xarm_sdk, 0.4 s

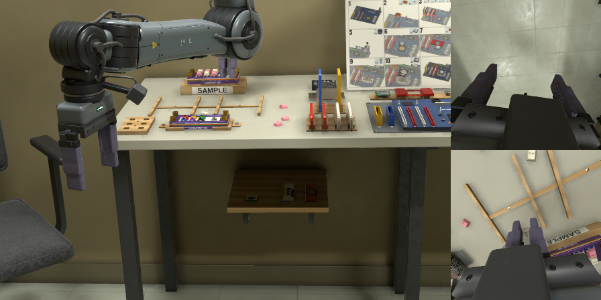R 290 -280 89, 0 14 -99, 100 1 0, 16. L 166 627 169, 0 0 -100, 0 -100 0, 94. Base. Camera -470 1595 616, 36 -87 -35, -93 -37 -5
right.set_servo_cartesian([289.8, -280.4, 89.3, -180.0, -7.8, 90.8])
right.set_gripper_position(144)
left.set_servo_cartesian([166.1, 626.9, 168.9, -179.9, 0.1, 0.0])
left.set_gripper_position(850)
base.move(0.0, 0.0, 0.0)

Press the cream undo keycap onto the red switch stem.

right.set_servo_cartesian([300.9, -203.1, 89.4, -180.0, -8.0, 134.0])
right.set_gripper_position(102)
left.set_servo_cartesian([166.1, 626.9, 168.9, -180.0, 0.0, 0.0])
base.move(-0.1, 0.0, 0.0)
